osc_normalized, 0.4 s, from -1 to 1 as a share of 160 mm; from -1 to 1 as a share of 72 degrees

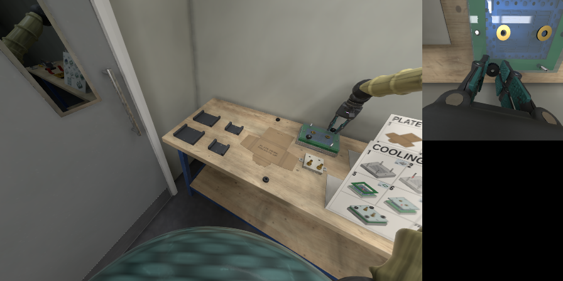R 788 -684 85, 1 0 -100, 73 69 1, 24. Base. Camera 132 2 597, 72 3 -70, 4 -100 0

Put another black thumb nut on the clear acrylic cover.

[0.007, -0.005, -0.001, 0.005, -0.001, -0.708, 0.67, 0.000, 0.000, 0.000]
